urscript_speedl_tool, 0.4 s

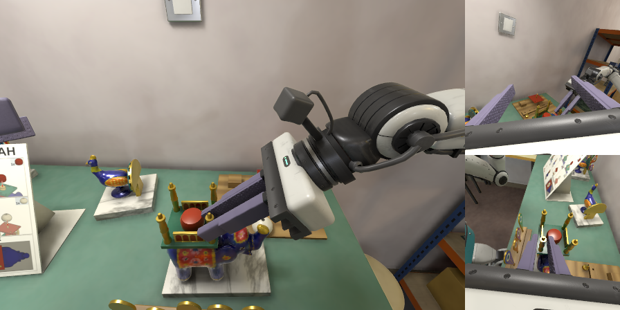R -34 255 191, -74 67 3, 5 0 100, 22. L -215 83 175, 71 7 71, 67 -38 -64, 128. Base. Camera 463, 0 56 83, 100 0 0

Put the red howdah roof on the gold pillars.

speedl(in_tool([0.024, 0.062, -0.115, 0.00, 0.00, 0.00]), a=5) # right
rq_move(132) # right
speedl(in_tool([0.000, 0.000, 0.000, 0.00, 0.00, 0.00]), a=5) # left
rq_move(0) # left
set_base([0.000, 0.000, 0.000])
